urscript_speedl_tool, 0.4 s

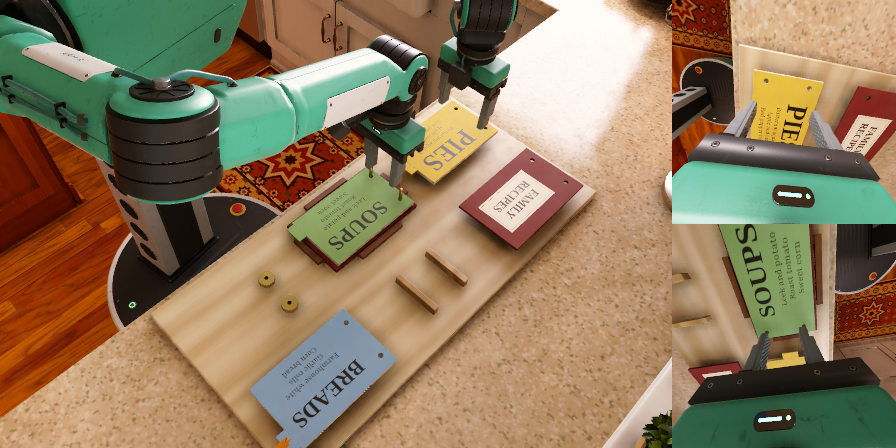R 79 754 645, 0 100 -1, -69 1 73, 44. L 229 757 790, 0 100 -1, 69 -1 -72, 78. Base. Camera 1751, 0 82 58, 100 0 0

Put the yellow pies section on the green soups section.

speedl(in_tool([-0.120, 0.003, 0.001, 0.00, 0.00, 0.00]), a=5) # right
rq_move(153) # right
speedl(in_tool([0.120, -0.001, 0.002, 0.00, 0.00, 0.00]), a=5) # left
rq_move(74) # left
set_base([0.000, 0.000, 0.000])
